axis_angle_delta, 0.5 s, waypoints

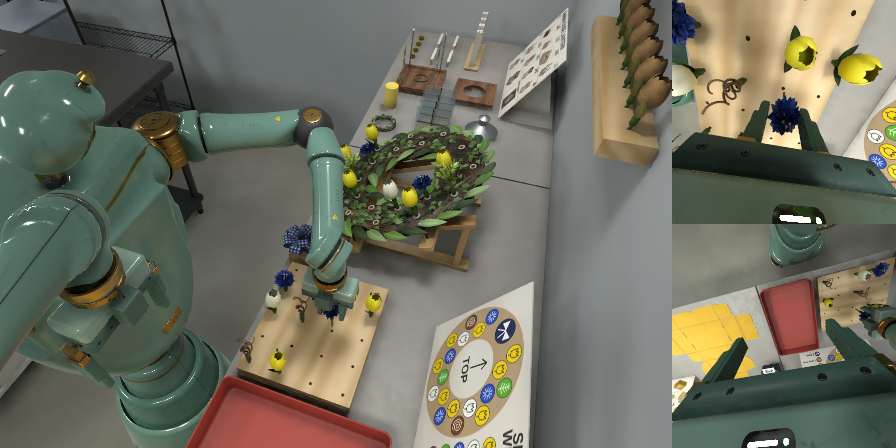R 307 -165 432, 0 0 -100, 0 100 0, 110. L 462 145 95, 0 0 -100, 100 1 0, 40. Base. Camera 662 -338 971, -24 62 -75, 94 35 -1

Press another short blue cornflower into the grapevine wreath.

right position: 0.0 0.0 0.0
left position: -0.4 1.6 9.4; rotation: 0.16 -0.88 -0.44 0.5; gripper: 3.5
base: 0.0 0.0 0.0
